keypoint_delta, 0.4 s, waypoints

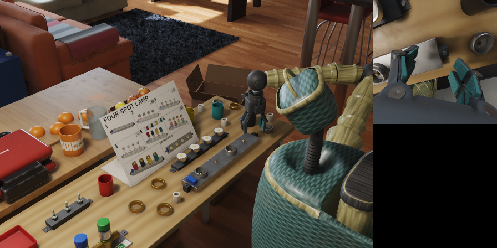R 290 1042 1608, 0 100 0, 97 1 25, 75. Base. Camera 1120, 0 54 84, 100 1 0

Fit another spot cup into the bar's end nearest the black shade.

R583513591502502502502499502
